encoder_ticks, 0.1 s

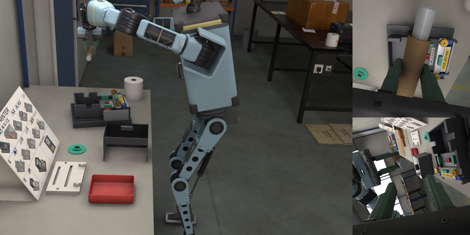R joints 83 50 -61 83 140 -67 20, 533 -170 323, 0 95 -31, -1 -31 -95, 50. L joints 125 6 -106 65 115 -87 -32, 538 20 311, 0 0 -100, -100 -4 0, 30. Torso joints 489. Base. Camera 269 2025 959, -8 -90 -44, -100 5 7
2993,2612,1351,2994,3643,1291,2280,50,3474,2114,838,2787,3357,1057,1680,30,489,0,0,2048

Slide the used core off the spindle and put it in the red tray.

2912,2564,1457,2975,3702,1302,2240,50,3499,2072,859,2723,3376,1012,1644,28,489,0,0,2048
